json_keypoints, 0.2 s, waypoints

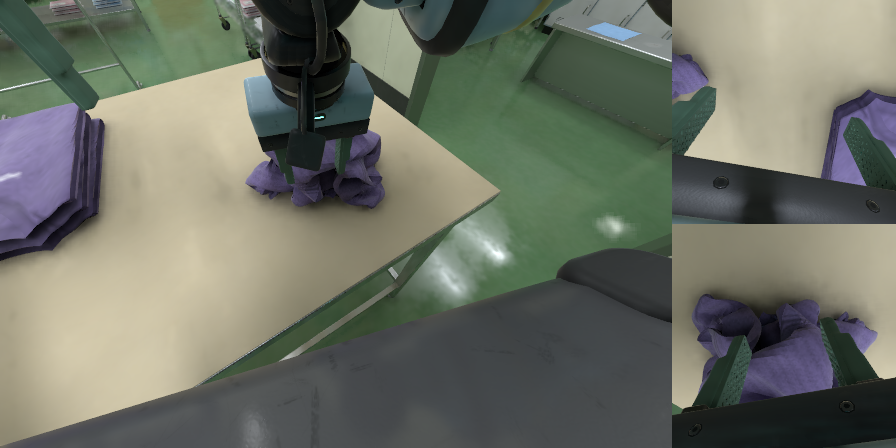R 455 -50 917, 16 0 -99, 0 100 0, 60. L 476 203 1037, 0 0 -100, 0 100 0, 110. Base. Head -15 58. Camera 225 -18 1143, 51 -14 -85, -26 -97 0
{"right": {"points": [435.8, -49.9, 1035.8, 455.6, -90.4, 917.5, 455.3, -10.1, 917.3]}, "left": {"points": [476.4, 203.0, 1157.3, 476.4, 268.0, 1037.4, 476.4, 138.0, 1037.3]}, "base": [0.0, 0.0, 0.000], "head": [-0.264, 1.012]}

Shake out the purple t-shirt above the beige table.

{"right": {"points": [436.7, -46.4, 1030.8, 456.6, -86.5, 912.4, 456.3, -6.3, 912.4]}, "left": {"points": [476.5, 203.1, 1157.4, 476.5, 268.1, 1037.3, 476.5, 138.1, 1037.4]}}
